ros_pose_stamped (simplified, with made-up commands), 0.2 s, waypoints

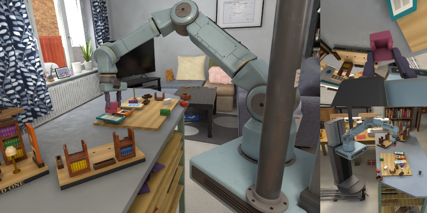R 537 328 131, -12 12 -99, 20 -97 -14, 39. Camera -281 599 393, 80 -50 -32, -54 -84 -4
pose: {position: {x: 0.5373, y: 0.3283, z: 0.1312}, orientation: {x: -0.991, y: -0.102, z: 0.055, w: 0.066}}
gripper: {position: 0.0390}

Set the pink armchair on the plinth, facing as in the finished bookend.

pose: {position: {x: 0.4910, y: 0.3543, z: 0.1311}, orientation: {x: -0.992, y: -0.069, z: 0.093, w: 0.053}}
gripper: {position: 0.0351}
